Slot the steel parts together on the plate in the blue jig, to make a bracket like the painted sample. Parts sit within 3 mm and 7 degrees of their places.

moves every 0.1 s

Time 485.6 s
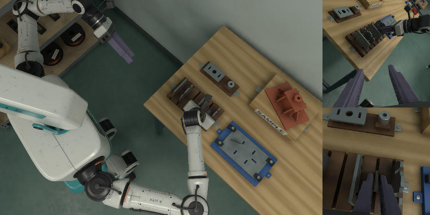C574 R554779327535587536572500430014e528717228 L472733369561560448502434425053e363723418

R500501500
hold
hold
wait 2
R500488499
R500474499
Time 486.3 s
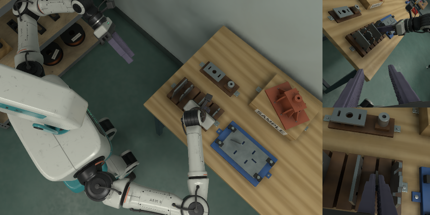C574 R554775327535587536572500430005e528716228 L472734369561560448502434425053e363723418

R501460500
R503453497500502500500
R510457490500508500500
R517467483500514500500e498483497
R521480479500517500500
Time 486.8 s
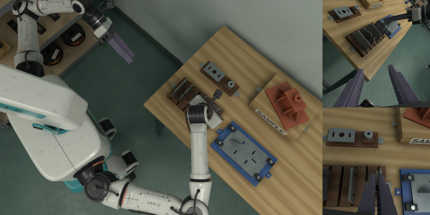C574 R559754321539587530561500421005e528708227 L472733369561560448502433425053e363722418

R522491478500518500500
R522498478500518500500
R522500477500518499500
R522501477500518499500
R521502477500518500500
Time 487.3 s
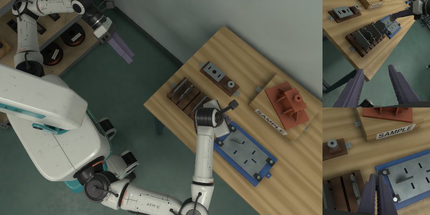C574 R571753309547587515530500405005e527707225 L472733369561560448502434425053e363722418

R521503477500518500500
R521503477499518500500
R521502477499518500500
R520502478500518499500
R519502478500518499500
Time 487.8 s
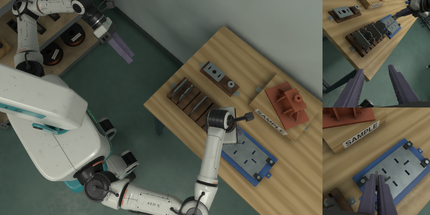C574 R583755296550587498495500400005e528707226 L472733369561560448502434425053e363722418

R520502477500517500500
R520502477500517500500e501497505
R520502477500518500500
R519501478500518499500
R519502478500517499500
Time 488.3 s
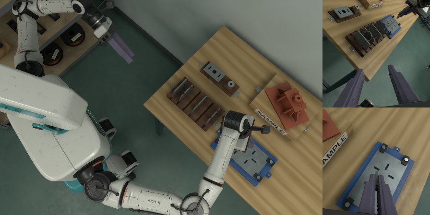C574 R594756283546587481462500408005e528707229 L472733369561560448502434425053e363722418

R519504477499517499500
R519507477499518500500
R519514478500518500500
R518522479500517499500
R513530485500512499500
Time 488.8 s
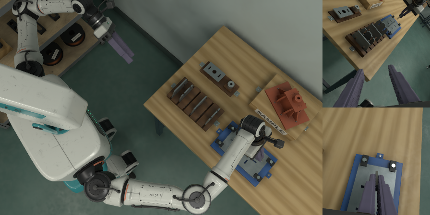C574 R603763272537587468435500424005e530710236 L472733369561560448502434425053e363722418

R507532491500507499500
R503523496
R501512499
R500504500
hold
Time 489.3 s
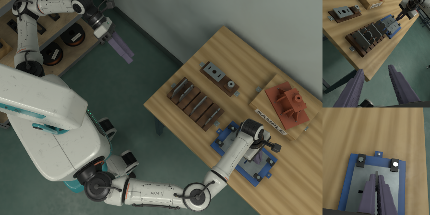C574 R605774269536587466431500428005e530714237 L472733369561560448502434425053e363722418

hold
R500500500
R500501500
R499503500500500501500
R499504500
R500504500
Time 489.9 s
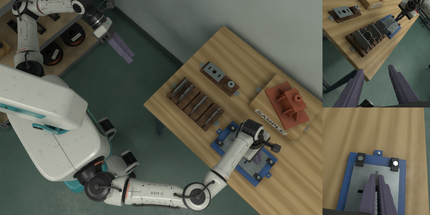C574 R605775269535587466431500428005e530715237 L472733369561560448502434425053e363722418

R500504500
R500504500
R500504500
R500504500
hold
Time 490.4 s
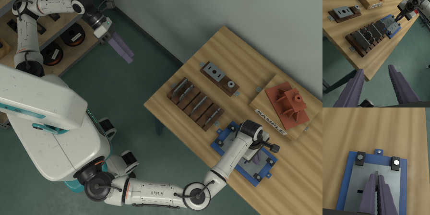C574 R605777269536587466431500428005e530716237 L472733369561560448502434425053e363722418

R500502500
hold
hold
R500500500500500500500
hold
hold
hold
R500500500500500500510
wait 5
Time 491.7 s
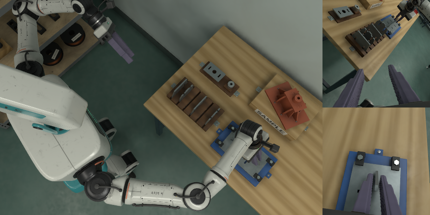C574 R605777269536587466431500428015e530716237 L472733369561560448502434425053e363722418

R499496502
R494487506
R488478511500498500500
R483473514500494500500
R480476516500490500500
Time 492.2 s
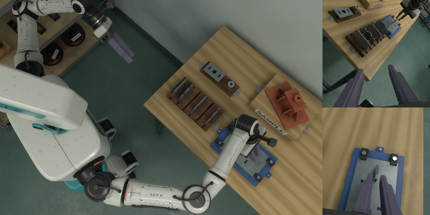C574 R599767275538587468436500423015e530712236 L472733369561560448502434425053e363722418

R479485516500486501500
R479492515499483501500
R479495514499482500500
R480496514500481500500
R480497514500481501500
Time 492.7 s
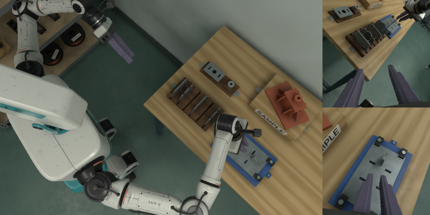C574 R589763282547586480462500408015e528711226 L472733369561560448502433425053e363722418

R480497514500482501500
R480497514500482500500
R480497514500482500500
R480498514500482501500
R480498514500482501503
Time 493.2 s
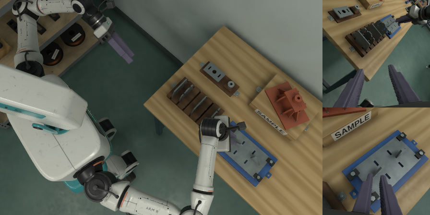C574 R576761291551586499500499400015e526711219 L472733369561560448502433425053e363722418

R479498514500482500500
R479498514501482500500
R479498514500481500500e495497488
R480498514500481500500
R479498514500482501500
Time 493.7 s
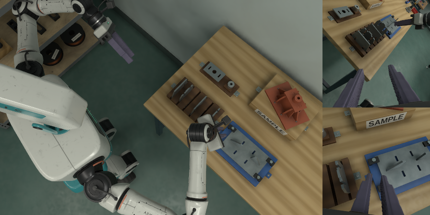C574 R565760299548586517535499406018e523710213 L472733369561560448502434425053e363722418

R479499514500482501500
R479499514500481500500
R479500514501482500500
R479501515501482500500
R482502514500483500500
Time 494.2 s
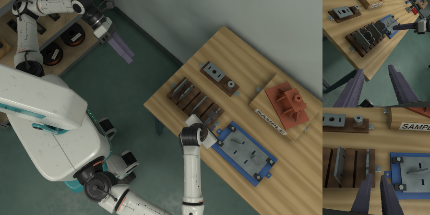C574 R554760306541586532563499422018e522711210 L472733369561560448502434425053e363722418

R488505512500488501500
R494507509500493501500
R498505504500497500500
R500502501500499500500
hold
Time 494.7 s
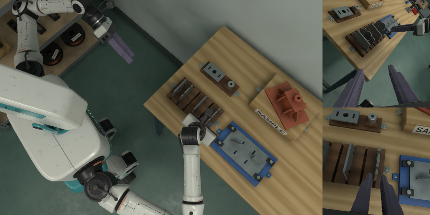C574 R551762310536586537572499431018e522712210 L472733369561560448502434425053e363722418

hold
R503509504
R507518508
R511525511501500500500
R512527512
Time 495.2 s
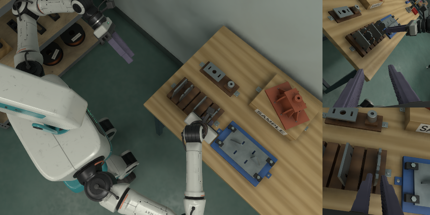C574 R554771313535586537572500431018e523714213 L472734369561560448502434425053e363722418

R510524510e505505510
R507518508e504501508
R504509505e501502503
hold
hold
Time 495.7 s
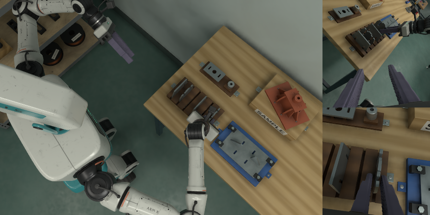C574 R557777316536586537572500431018e525716216 L472733369561560448502434425053e363722418

R500500500500500500482
hold
hold
hold
hold
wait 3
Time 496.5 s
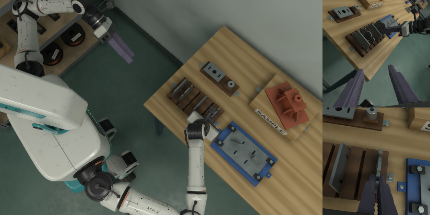C574 R557777316536586537572500431006e525716216 L472733369561560448502434425053e363722418

R500489500
R502478498
R511469489
R519468479 L499500500
R525474471
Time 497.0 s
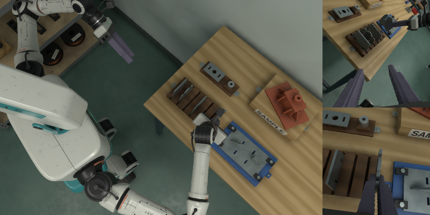C574 R563764310535586537572500431006e523713213 L472734369561560448502434425053e363722418

R529481467
R531485465
R531488465
R531490465
R532492464
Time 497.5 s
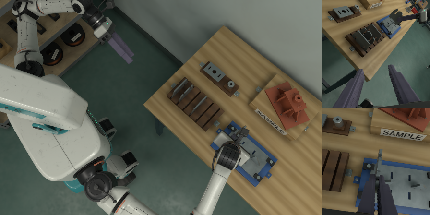C574 R580758290535586537572501431006e518713203 L472734369561560448502434425053e363722418

R532495464
R531500465e494497493
R529510468
R524519473
R515529483
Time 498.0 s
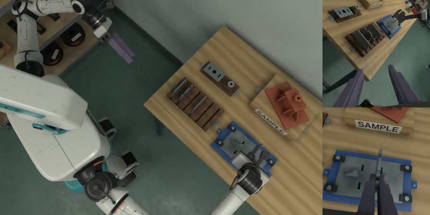C574 R595764273535586537572501431006e515714199 L472734369561560448502434425053e363722418

R507530492
R502521498
R500510499
R500504500
R500501500
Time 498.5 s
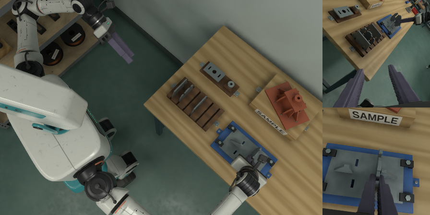C574 R596772272535586537572500431006e515716199 L472734369561560448502434425053e363722418

hold
hold
hold
hold
R500498500
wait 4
R500500499
R501501499
R502502498
R501502499
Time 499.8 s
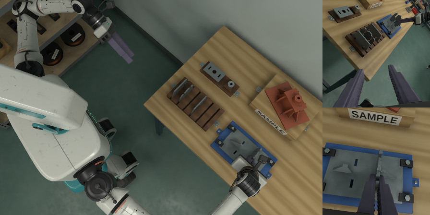C574 R597773271535586537572500431006e515716199 L472734369561560448502434425053e363722418

R500502499
R500503500
R500504500
R500505500
R500505500
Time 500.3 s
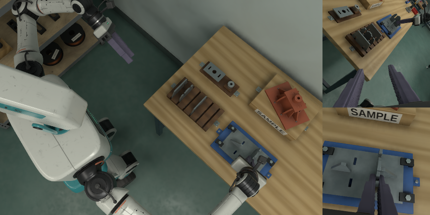C574 R597775271535586537572500431006e515716199 L472734369561560448502434425053e363722418

R500502500
hold
hold
R500502500500500500510
R500502500500500500509
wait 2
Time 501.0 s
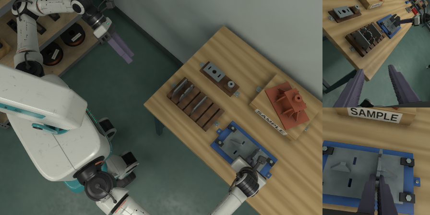C574 R597776271536586537572500431015e515716199 L472734369561560448502434425053e363722418

hold
hold
R499498500
R495489495
R491478491
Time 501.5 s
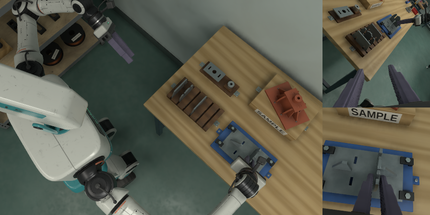C574 R596774270536586537572500431015e514716198 L472734369561560448502434425053e363722418

R484468489
R478464492
R470474508
R464487526
R462495536
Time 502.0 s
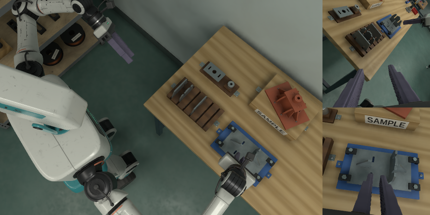C574 R580760275536585537572500431015e509714192 L472734369561560448502433425053e363722418

R462497538
R462498538500499501500
R463499538500499501503
R463499538e513495518
R463499537500500501500e515492521
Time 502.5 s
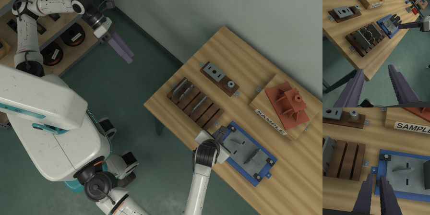C574 R559759296536586537572500431015e514713198 L472734369561560448502434425053e363722418

R463499537
R463500538
R464499538
R464499538
R463500538
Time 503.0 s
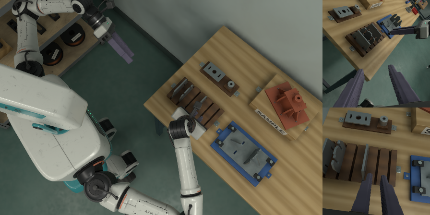C574 R541758315535586537572500431018e524710216 L472734369561560448502434425053e363722418

R464501538499500501500e515492546
R465502539e512490549
R468503538
R477506530
R487509520
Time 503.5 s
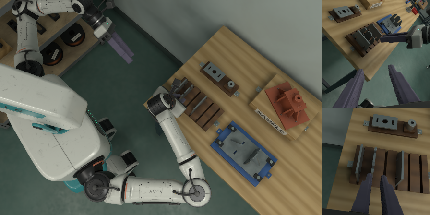C574 R523760336535587536572500431018e530707242 L472734369561560448502434425053e363722418

R495507510
R498503503
R500500501
hold
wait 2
R503509503
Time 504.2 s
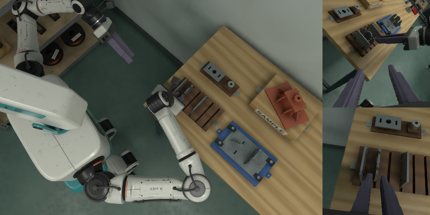C574 R522762338534587536572500431018e530708245 L472734369561560448502434425053e363722418

R507518507
R510525510
R511528511
R510524510
R507518507
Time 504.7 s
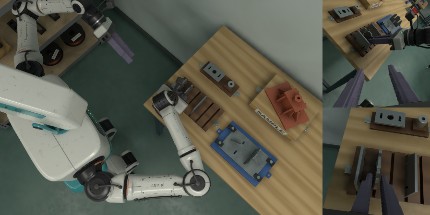C574 R527774343534587536572500431018e530715248 L472734369561560448502434425053e363722418

R503510504
hold
hold
R501499500500500500482
R501500500
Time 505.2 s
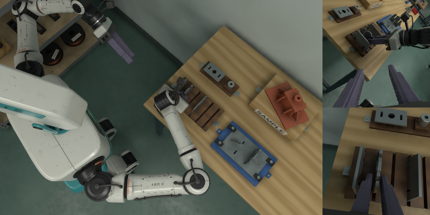C574 R528777344534587536572500431018e530716249 L472734369561560448502434425053e363722418

hold
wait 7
R500501500
hold
hold
R500488499e500491499 Le500499500
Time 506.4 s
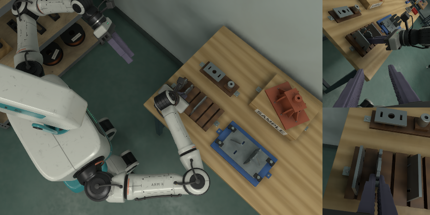C574 R528777344534587536572500431006e530716249 L472734369561560448502434425053e363722418

R501475498e500485497
R506461495e500481490
R513455487501500499500e499481482
R522463477e498486470
R529476469
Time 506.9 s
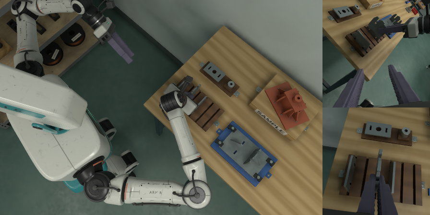C574 R535758336534587536573500431006e530707241 L472734369561560448502433425053e362722418

R534485464
R536490463
R536493463
R535494462
R536493462
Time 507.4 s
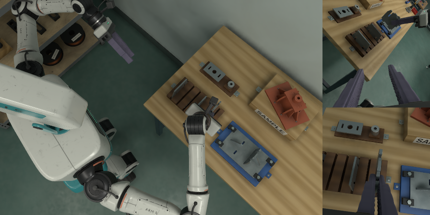C574 R555753315534587537573501431006e525709218 L472734369561560448502433425053e362722418

R536493462
R535494462
R535493462e488499478
R536493462 L500500500
R536493462
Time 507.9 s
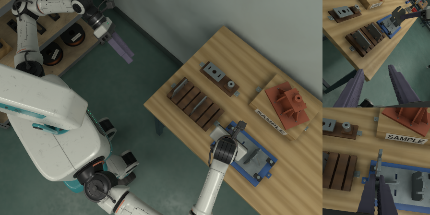C574 R575750294534587537573501431006e519710205 L472734369561560448502433425053e363722418

R535499463
R532508465
R524525475
R513539486
R503543495
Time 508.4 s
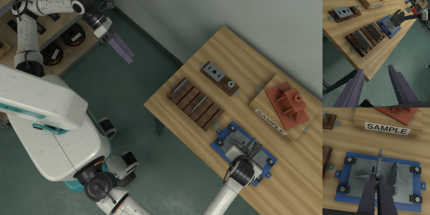C574 R588760280534587537572500431006e516714200 L472734369561560448502434425053e363722418

R497538502
R497524503
R498511501
R498503500
R499500500
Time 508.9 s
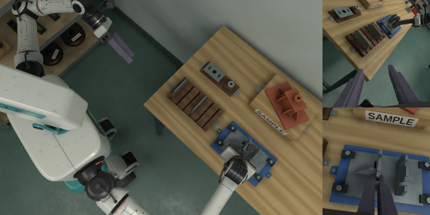C574 R587772280535587536572500431006e515716199 L472734369561560448502434425053e363722418

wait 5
R500498501
hold
hold
hold
R499499500
R499500501
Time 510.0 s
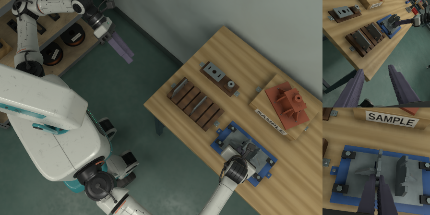C574 R587772281535586536572500431006e515716199 L472734369561560448502434425053e363722418

R498501501
R498501502
R499501501
R499502500
R499504500
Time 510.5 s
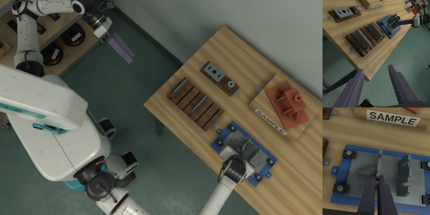C574 R586774281535586536572500431006e515717199 L472734369561560448502434425053e363722418

R500504500
R500504500
R500504500
hold
R500502500
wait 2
R500500500
hold
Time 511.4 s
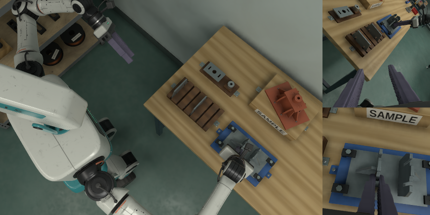C574 R586775281535587536572500431006e515717199 L472734369561560448502434425053e363722418

hold
hold
R500499500
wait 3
R500500500500500500510
R500500500500500500509
hold
hold
R499498499
